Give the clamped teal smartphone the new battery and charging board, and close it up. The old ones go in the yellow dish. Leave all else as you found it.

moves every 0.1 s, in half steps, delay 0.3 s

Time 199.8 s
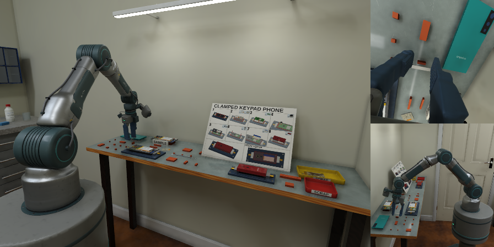C512 R417593567500599516545486588040e405481474

R540488395
R539490398
R533502416
R523516441
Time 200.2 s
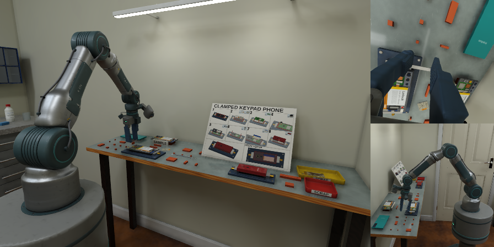C512 R425591548500598517545485588040e408470461

R511514470
hold
hold
hold
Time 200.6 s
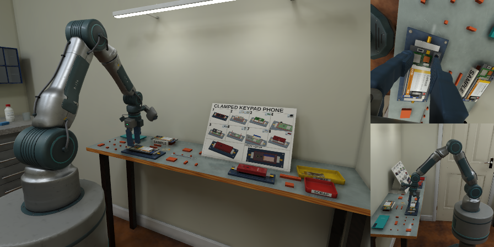C512 R432591530499599517545485588040e410464451

hold
hold
hold
R498498499
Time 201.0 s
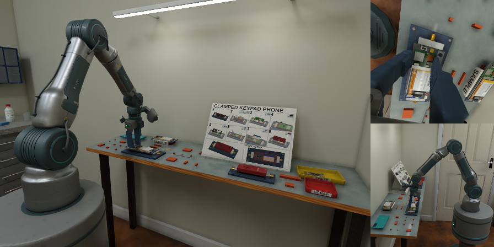C512 R433592529500599516545485588040e410464451

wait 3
R500502500
R502506501
R502508501
R500506500
